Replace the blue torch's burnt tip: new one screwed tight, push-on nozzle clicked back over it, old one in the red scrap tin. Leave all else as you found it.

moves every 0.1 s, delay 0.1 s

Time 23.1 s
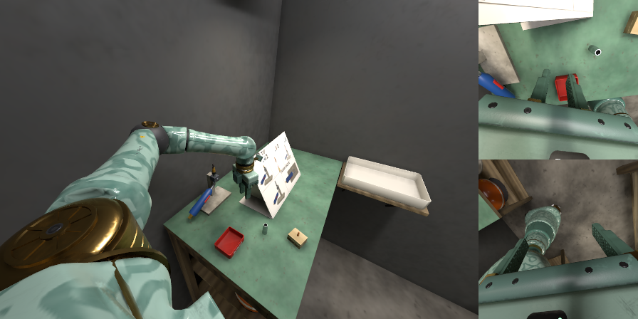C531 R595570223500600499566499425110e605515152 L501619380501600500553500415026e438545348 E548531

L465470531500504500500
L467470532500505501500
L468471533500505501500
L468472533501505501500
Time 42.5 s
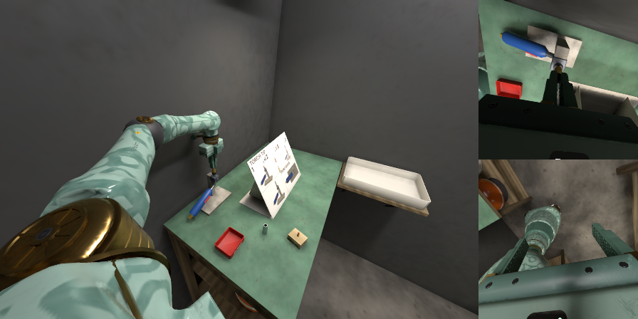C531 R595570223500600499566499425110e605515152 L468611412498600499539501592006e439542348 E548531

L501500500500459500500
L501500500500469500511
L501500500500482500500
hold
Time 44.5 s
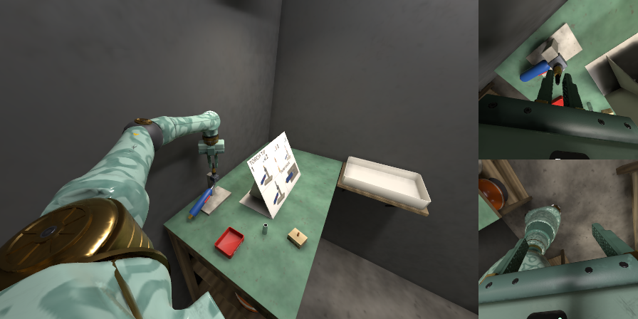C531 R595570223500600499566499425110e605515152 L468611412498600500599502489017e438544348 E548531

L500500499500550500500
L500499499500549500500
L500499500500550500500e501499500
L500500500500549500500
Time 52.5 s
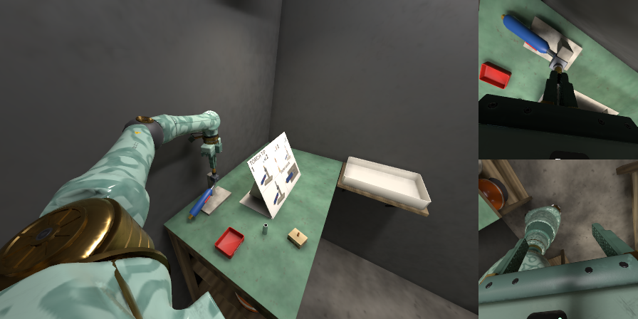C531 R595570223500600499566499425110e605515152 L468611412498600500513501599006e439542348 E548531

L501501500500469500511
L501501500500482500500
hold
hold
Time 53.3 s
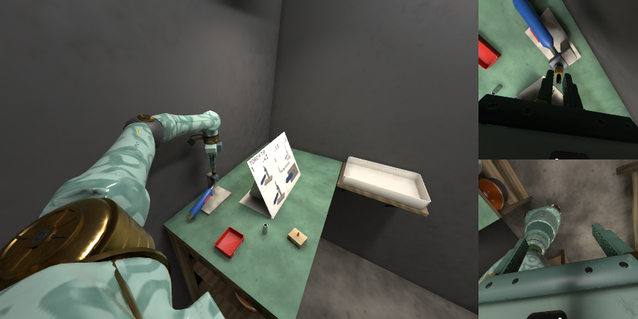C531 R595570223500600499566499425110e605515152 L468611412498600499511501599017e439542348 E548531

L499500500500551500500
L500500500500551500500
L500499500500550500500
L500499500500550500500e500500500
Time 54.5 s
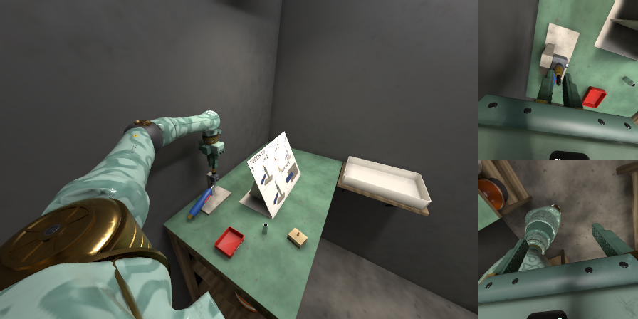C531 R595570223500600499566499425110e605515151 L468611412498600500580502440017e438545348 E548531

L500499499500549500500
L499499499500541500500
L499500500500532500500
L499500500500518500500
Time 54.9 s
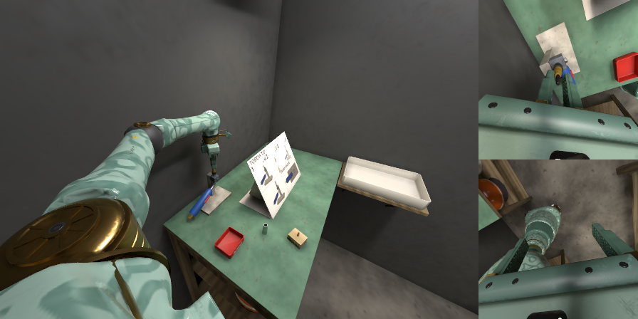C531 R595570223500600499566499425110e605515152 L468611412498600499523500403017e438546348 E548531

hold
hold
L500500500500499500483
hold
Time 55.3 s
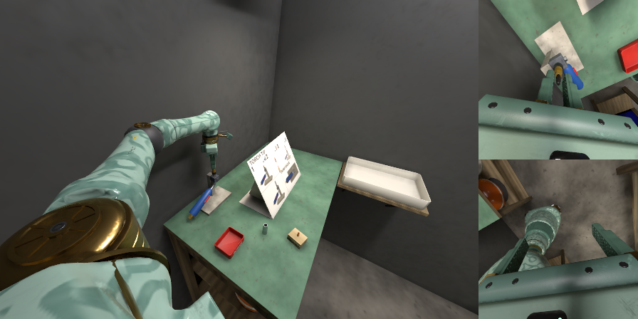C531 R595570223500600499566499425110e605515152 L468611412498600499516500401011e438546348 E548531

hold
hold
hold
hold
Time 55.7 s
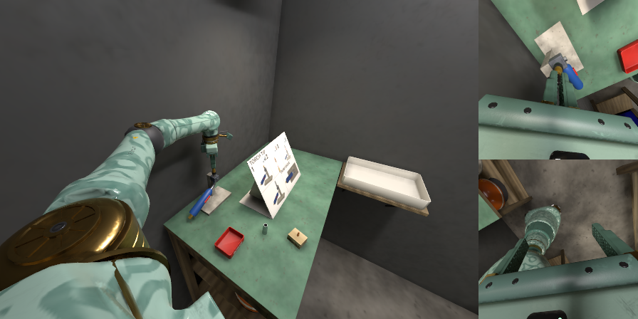C531 R595570223500600499566499425110e605515152 L468611412498600499517500401006e438546348 E548531

L500500500501480500500
L500500500500459500500
L500500500500451500500e501495500
L500500500500451500500
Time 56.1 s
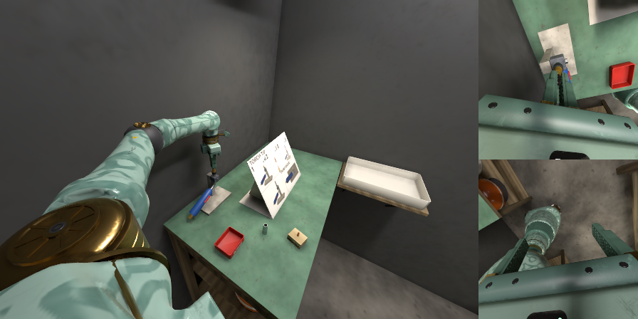C531 R595570223500600499566499425110e605515152 L468611412498600499552501415006e437546348 E548531

L500500500500450500500
L500500500500450500500
L500500500500450500500
L500500500500450500500
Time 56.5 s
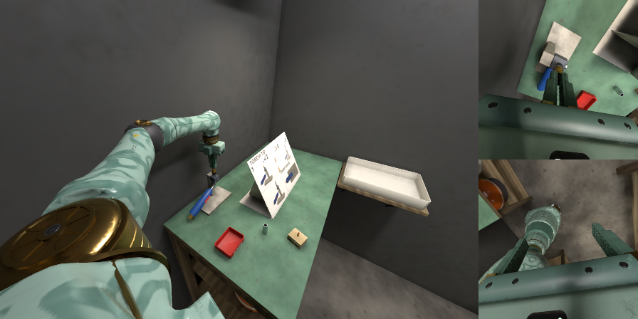C531 R595570223500600499566499425110e605515152 L468611412498600500596502471006e438545348 E548531

L500500500500450500500e501495500
L500500500500450500500
L500500500500450500500
L500500500500449500500
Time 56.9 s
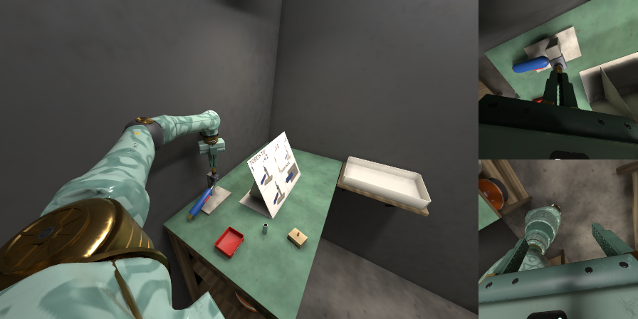C531 R595570223500600499566499425110e605515152 L468611412498600499590502543006e438543348 E548531

L500500500500450500500
L500501500500450500500
L500501500500450500500e501495500
L500501500500451500500
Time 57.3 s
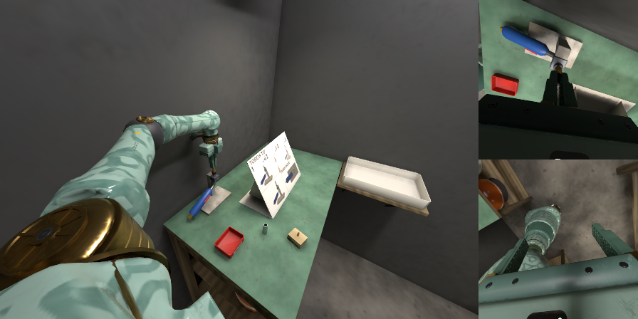C531 R595570223500600499566499425110e605515152 L468611412498600499530501595006e439542348 E548531

L500501500500458500500
L500501500500469500511
L500501500500482500500
hold
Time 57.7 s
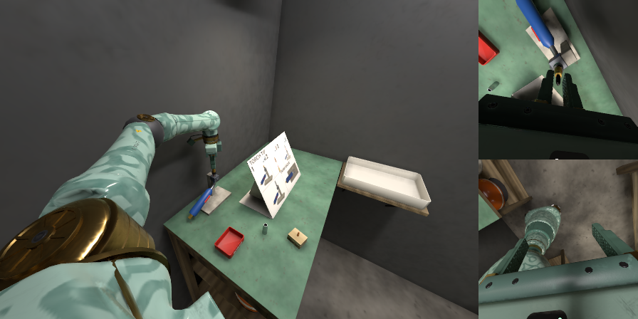C531 R595570223500600499566499425110e605515152 L468611412498600499485500599017e439541348 E548531

hold
L500499499500504500500
L500499499500521500500
L500499500500539500500
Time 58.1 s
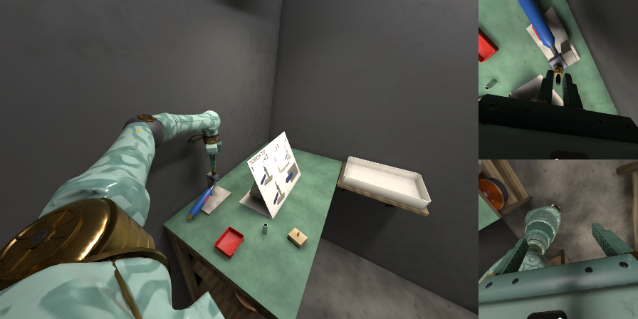C531 R595570223500600499566499425110e605515152 L468611412498600499495500600017e439541348 E548531

L499500500500548500500
L499500500500550500500
L500500499500551500500e499499499
L500499500500550500500
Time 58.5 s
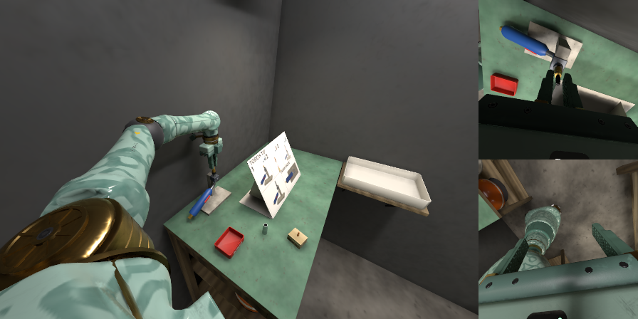C531 R595570223500600499566499425110e605515152 L468611412498600499554502584017e438543348 E548531

L500499500500550500500
L500500500500550500500
L500500500500551500500
L500499500500550500500
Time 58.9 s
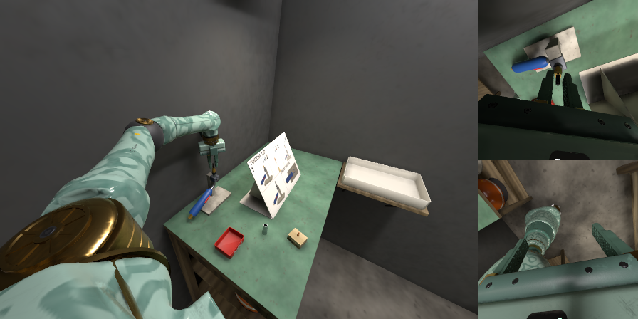C531 R595570223500600499566499425110e605515152 L468611412498600500597502526017e438543348 E548531

L499499499500550500500
L499500499500550500500
L500500500500550500500
L500500500500550500500e501499501
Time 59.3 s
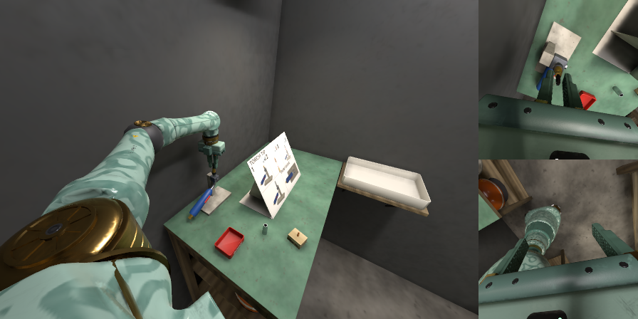C531 R595570223500600499566499425110e605515152 L468611412498600500589502455017e438545348 E548531

L500499500500550500500
L500499500500549500500
L499499499500542500500
L499500499500532500500
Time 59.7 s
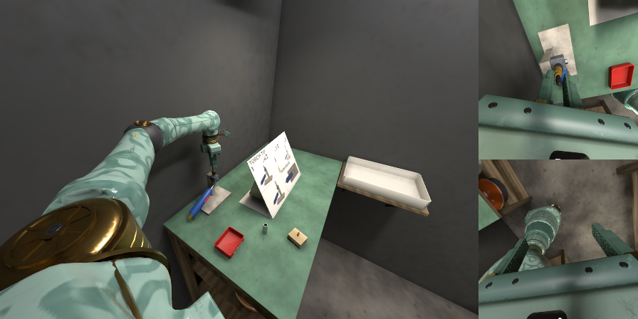C531 R595570223500600499566499425110e605515152 L468611412498600500532500405017e437545348 E548531

L500500500500517500500
L500500500500506500500
hold
L500499500500500500483
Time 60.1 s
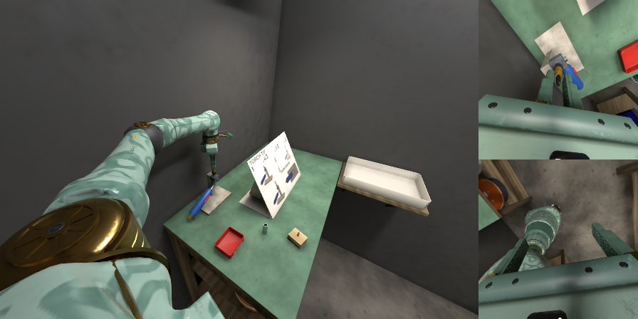C531 R595570223500600499566499425110e605515151 L468611412498600500516500401017e437546348 E548531

L500499500
hold
hold
L500500500500496500500
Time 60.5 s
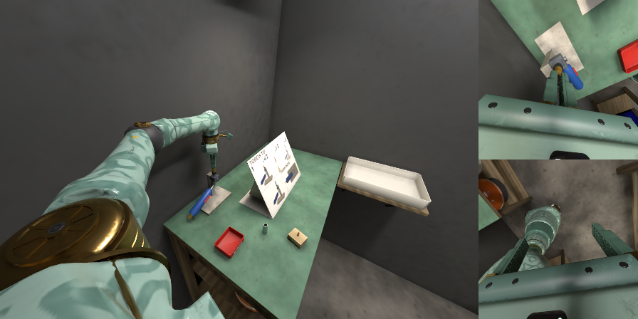C531 R595570223500600499566499425110e605515152 L468611412498600499516500401006e438546348 E548531

L500500500500479500500
L500500500500461500500
L500500500500452500500
L500500500500451500500
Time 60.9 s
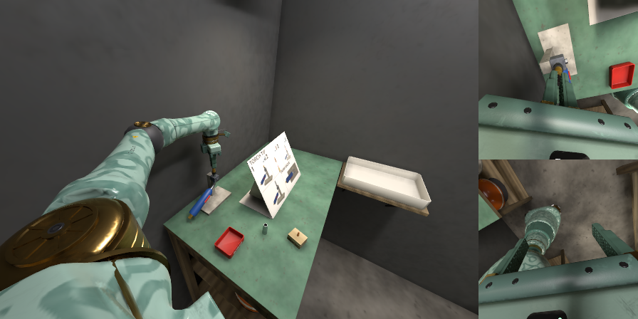C531 R595570223500600499566499425110e605515152 L468611412498600500559501420006e438545348 E548531

L500500500500450500500e501495500
L500500500500450500500
L500500499500450500500
L500500499500450500500
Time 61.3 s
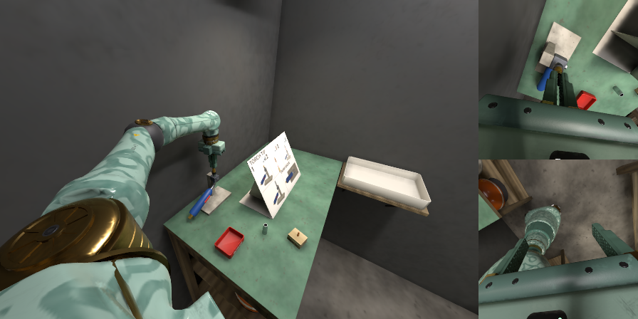C531 R595570223500600499566499425110e605515152 L468611412498600500596502471006e438544348 E548531

L500500499500450500500
L500500499500450500500
L500500499500450500500e501495500
L500500499500450500500
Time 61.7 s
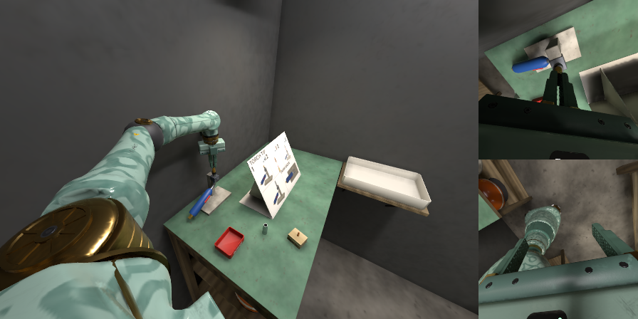C531 R595570223500600499566499425110e605515152 L468611412498600500590502543006e438544348 E548531

L501500499500450500500
L501500499500450500500
L501500499500450500500
L501500500500451500500
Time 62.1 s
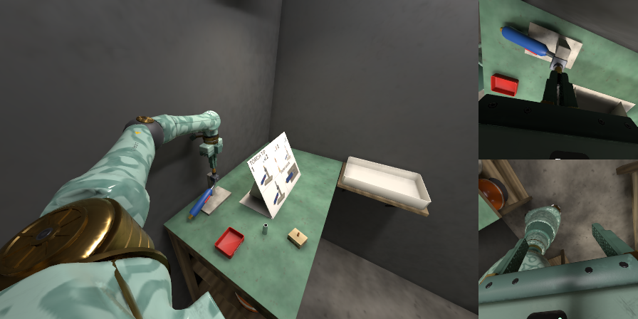C531 R595570223500600499566499425110e605515152 L468611412498600500538501592006e439542348 E548531

L501501500500459500500e502495500
L501501500500468500511
L501501500500482500500
hold
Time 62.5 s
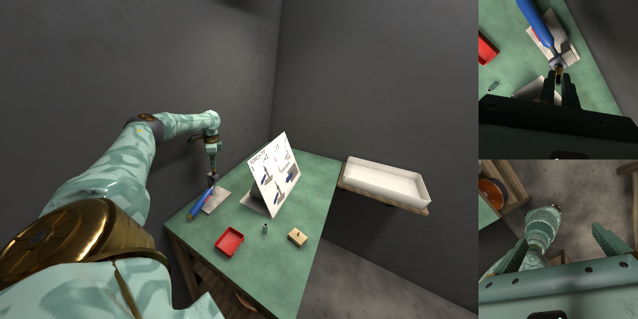C531 R595570223500600499566499425110e605515152 L468610412498600499485500599017e439540348 E548531

hold
L499499499500503500500
L499499499500516500500
L500499500500530499500
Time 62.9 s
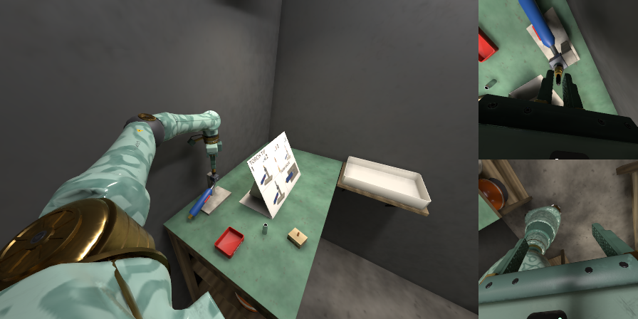C531 R595570223500600499566499425110e605515152 L468611412498600499487500599017e439540348 E548531

L500500500500537499500
L499499500500538500500
L499499499500538500500
L500499500500537500500
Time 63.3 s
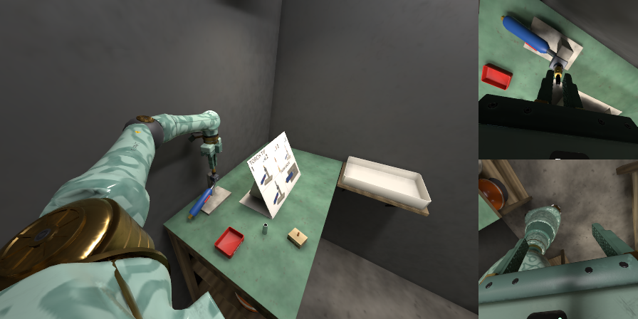C531 R595570223500600499566499425110e605515151 L468611412498600499539501592017e439542348 E548531

L500500500500534500500
L500500500500529500500
L500500499500517500500
hold
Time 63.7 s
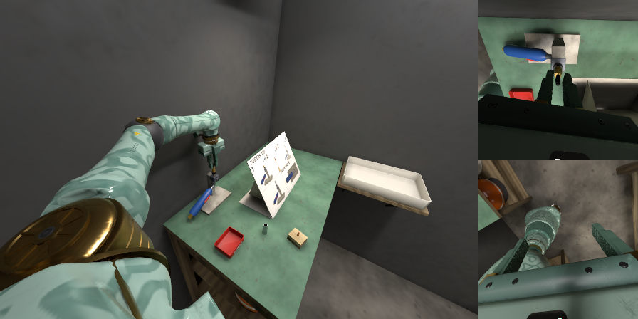C531 R595570223500600499566499425110e605515151 L468611412498600499577502564017e438543348 E548531

L500499500
L500499500500500500483
hold
hold
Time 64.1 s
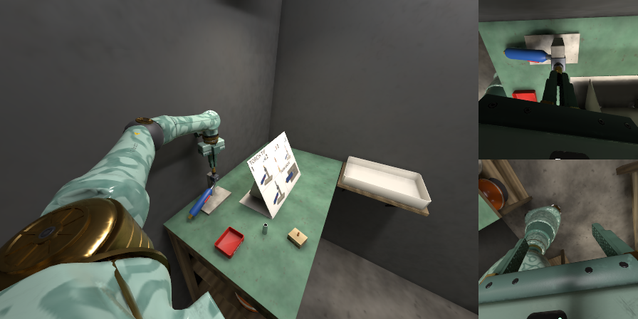C531 R595570223500600499566499425110e605515151 L468611412498600499577502564006e438543348 E548531

hold
hold
L500498500
L500497500500497500500
L500497500501483500500e500495501
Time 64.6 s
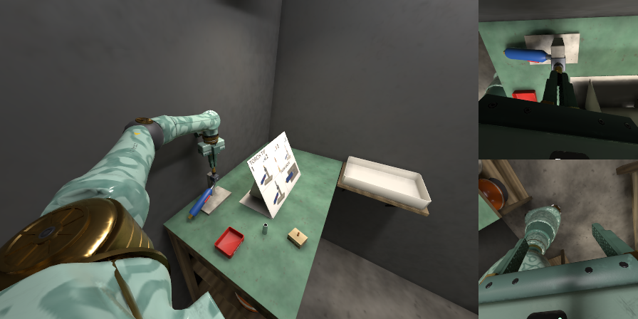C531 R595570223500600499566499425110e605515151 L468611412498600499577502564006e438543348 E548531

L500497500501468500500
L500497500500460500500
L500497500500461500500
L500498499500465500500
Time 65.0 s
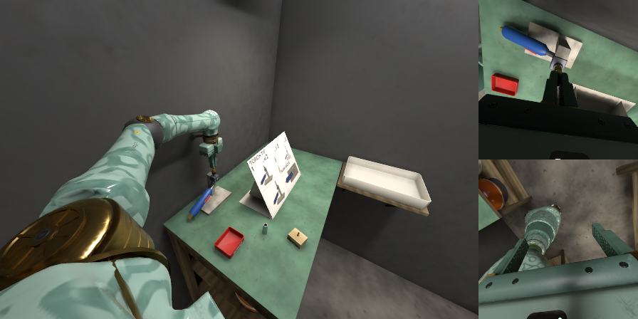C531 R595570223500600499566499425110e605515151 L468610412498600499534501594006e439542348 E548531

L500499499500471500500
L500500500500482500500
hold
hold
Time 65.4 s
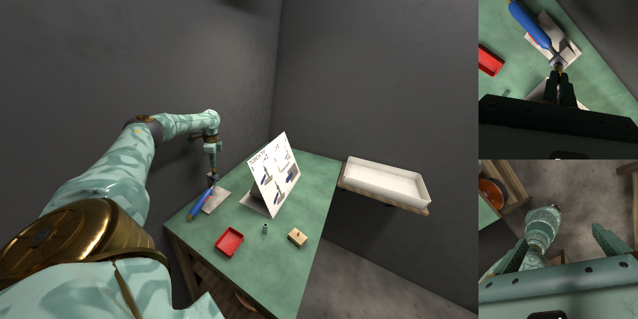C531 R595570223500600499566499425110e605515151 L468610412498600499507501600006e439541348 E548531

hold
hold
hold
L499500499
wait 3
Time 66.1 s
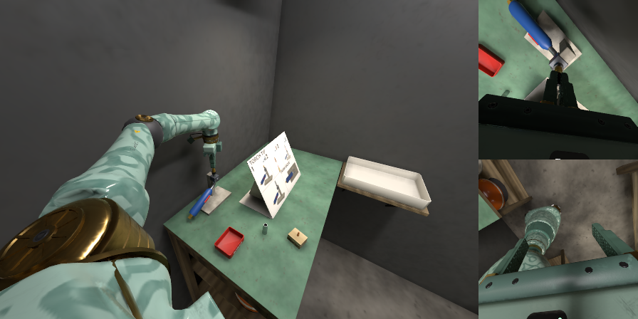C531 R595570223500600499566499425110e605515151 L468610412498600499507501600006e438541348 E548531

L500490500
L500481499
L501476494500503500500
L504479487500508500500
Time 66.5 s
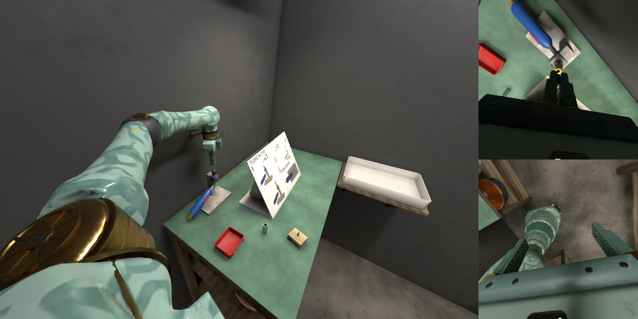C531 R595570223500600499566499425110e605515151 L468605412498600500508501600006e438540348 E548531

L510493476500515500500e482495492
L515508467499521500500
L518520459499525500500
L519525456499527499500
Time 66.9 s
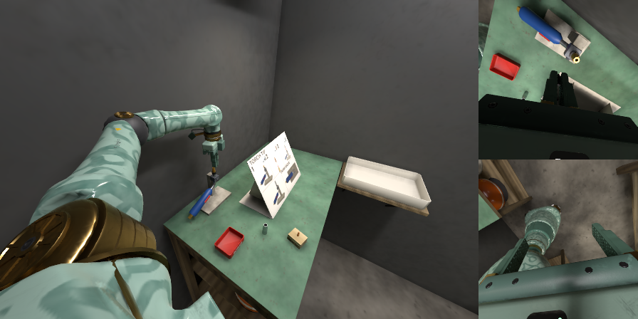C531 R595570223500600499566499425110e605515152 L473604401498600500531500595006e430539345 E548531

L519526454499528499500
L519526454499529499500
L518528454499529500500
L517528455500528500500
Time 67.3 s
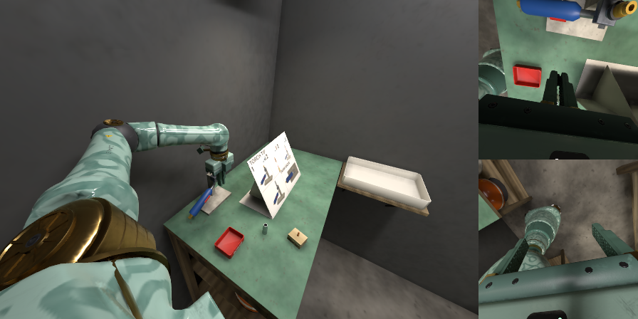C531 R595570223500600499566499425110e605515152 L482617380498600500571501571006e423543342 E548531

L516528454500528499500
L514528453499528499500
L511528453499527499500
L508528454500526499500
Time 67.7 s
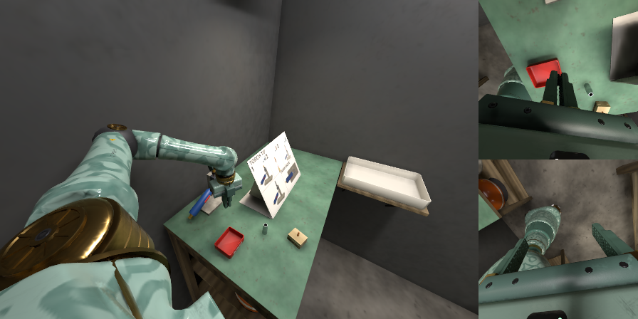C531 R595570223500600499566499425110e605515152 L487627363499600500591501542006e423545342 E548531

L505532461500522499500
L503533472500515500500
L501529485500508500500
L500521495
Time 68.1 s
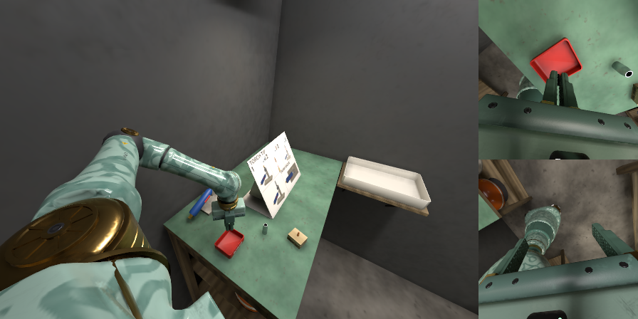C531 R595570223500600499566499425110e605515152 L489641349499600501599501515006e427548344 E548531

L500512499
hold
hold
hold
hold
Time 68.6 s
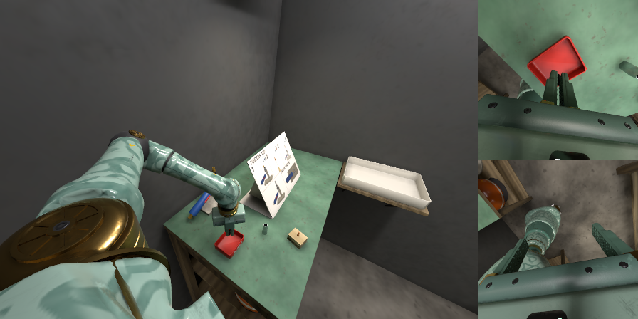C531 R595570223500600499566499425110e605515152 L489645348500600501599500514006e429550345 E548531

L499508501
L498517501
L498524500
L499526500
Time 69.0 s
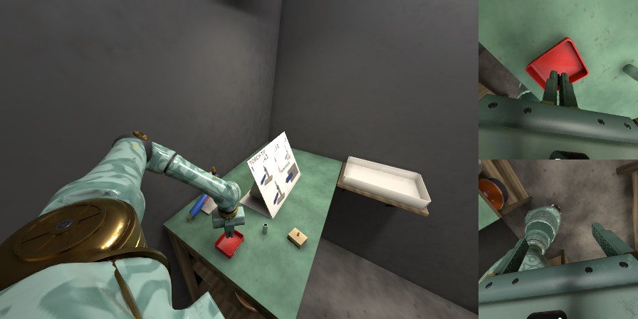C531 R595570223500600499566499425110e605515152 L489650348499600500599501514006e430551345 E548531

L499522500
L499515500
L499508500
L500506500
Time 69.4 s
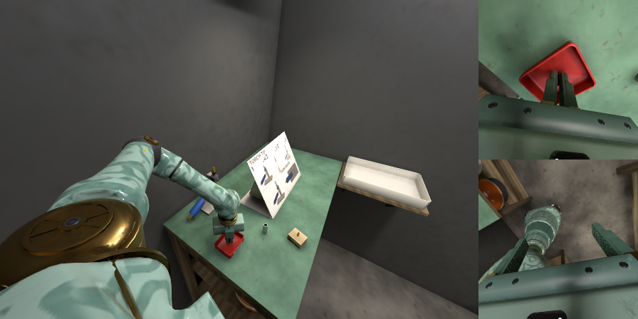C531 R595570223500600499566499425110e605515152 L488659348500600501599500514006e435555346 E548531

L500503500
hold
hold
L500501500
L500501500500500500514
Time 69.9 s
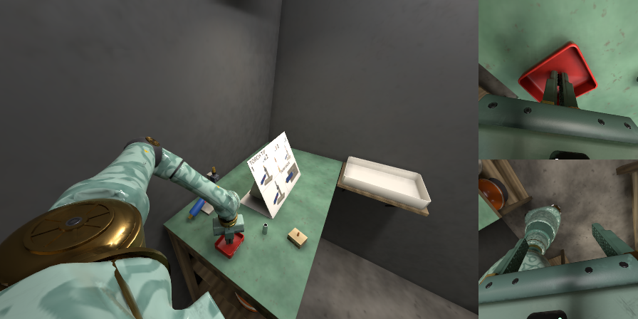C531 R595570223500600499566499425110e605515152 L488659348500600501599500514006e435555347 E548531

hold
L500500500
hold
L500497500
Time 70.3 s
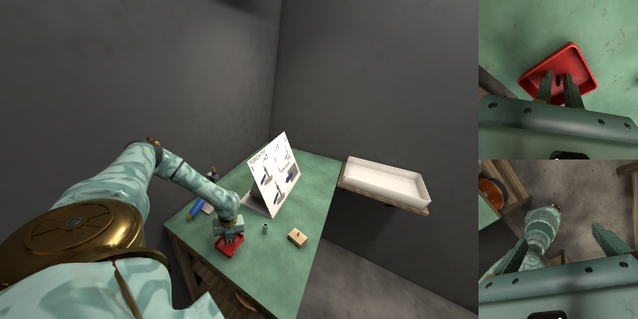C531 R595570223500600499566499425110e605515152 L488659348499600501599500514020e435555347 E548531

L500490500
L500481500
L500471499
L502466499
